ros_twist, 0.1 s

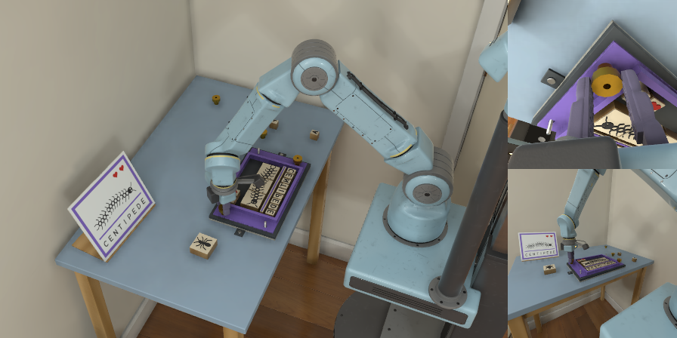R 529 160 49, 0 0 -100, 77 -63 0, 25. Base. Camera 34 1140 1331, 27 -64 -72, -92 -39 0

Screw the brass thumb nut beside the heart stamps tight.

twist: {linear: {x: 0.017, y: 0.014, z: -0.001}, angular: {x: 0.00, y: -0.07, z: -2.15}}
gripper: {position: 0.000}
cmd_vel: {linear: {x: 0.000, y: 0.000}, angular: {z: 0.00}}
